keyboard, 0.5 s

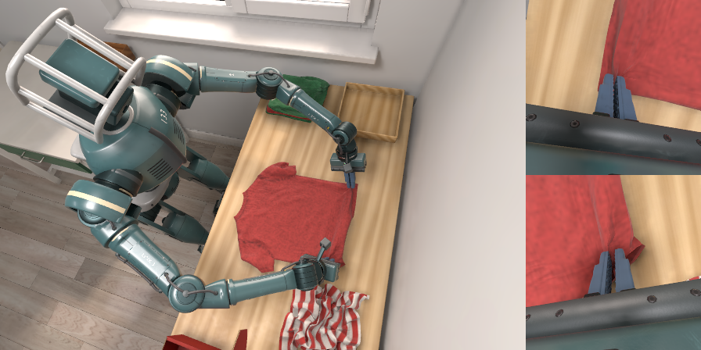R 69 1025 165, 38 87 31, 90 -27 -34, 7. L 170 1021 430, 14 87 -47, -93 28 24, 3. Base. Camera 1045, -13 89 43, 99 14 0

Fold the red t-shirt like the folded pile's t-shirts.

R> w1 z13 L> f1 x1
